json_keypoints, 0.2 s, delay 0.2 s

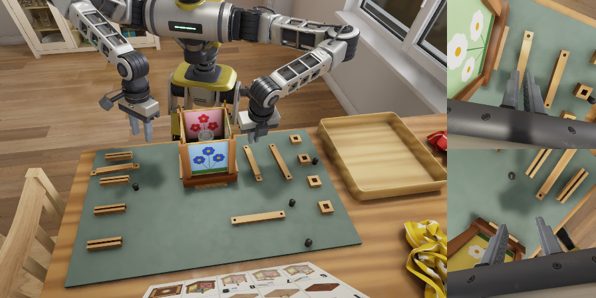R 468 -36 181, 17 -6 -98, -35 -94 0, 42. L 374 286 138, -16 -8 -98, -45 89 0, 8. Base. Camera 942 319 732, -64 -15 -75, -22 98 0
{"right": {"points": [447.7, -29.0, 299.3, 478.4, -6.8, 181.3, 457.0, -64.9, 181.1]}, "left": {"points": [393.0, 295.9, 256.0, 367.5, 299.0, 137.9, 380.5, 273.7, 137.9]}, "base": [0.0, 0.0, 0.000]}

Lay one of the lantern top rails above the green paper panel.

{"right": {"points": [470.4, -82.4, 246.4, 507.3, -73.7, 128.4, 465.0, -119.0, 128.2]}, "left": {"points": [394.4, 302.1, 183.0, 361.4, 320.3, 64.9, 389.8, 264.7, 64.9]}}
